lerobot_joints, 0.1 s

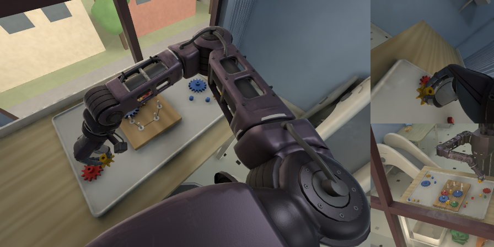R joints 91 15 -96 120 78 -48 17, 321 142 98, 0 1 -100, -4 100 1, 15, tips 12 23 105, 21 49 106, 6 52 105, -8 33 51, -17 33 45. Torso joints 548. Base. Camera 113 -29 494, 47 -21 -86, -41 -91 0
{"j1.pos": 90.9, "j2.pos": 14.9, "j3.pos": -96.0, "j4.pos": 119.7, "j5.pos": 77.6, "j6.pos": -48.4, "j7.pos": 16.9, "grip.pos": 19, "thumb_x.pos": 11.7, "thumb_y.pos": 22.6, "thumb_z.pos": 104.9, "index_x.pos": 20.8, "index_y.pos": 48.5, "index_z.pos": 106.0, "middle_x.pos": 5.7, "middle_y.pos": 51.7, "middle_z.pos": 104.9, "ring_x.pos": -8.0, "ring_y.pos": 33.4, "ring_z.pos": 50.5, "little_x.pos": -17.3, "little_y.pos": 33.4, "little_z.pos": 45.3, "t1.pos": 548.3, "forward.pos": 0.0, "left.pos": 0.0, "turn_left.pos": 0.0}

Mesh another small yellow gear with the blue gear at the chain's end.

{"j1.pos": 91.5, "j2.pos": 21.6, "j3.pos": -95.3, "j4.pos": 116.0, "j5.pos": 82.8, "j6.pos": -48.6, "j7.pos": 10.8, "grip.pos": 0, "thumb_x.pos": 13.7, "thumb_y.pos": 34.5, "thumb_z.pos": 101.7, "index_x.pos": 18.9, "index_y.pos": 42.4, "index_z.pos": 104.0, "middle_x.pos": 5.5, "middle_y.pos": 48.7, "middle_z.pos": 103.4, "ring_x.pos": -8.0, "ring_y.pos": 34.4, "ring_z.pos": 48.5, "little_x.pos": -17.6, "little_y.pos": 33.9, "little_z.pos": 43.9, "t1.pos": 548.3, "forward.pos": 0.1, "left.pos": 0.1, "turn_left.pos": 0.0}
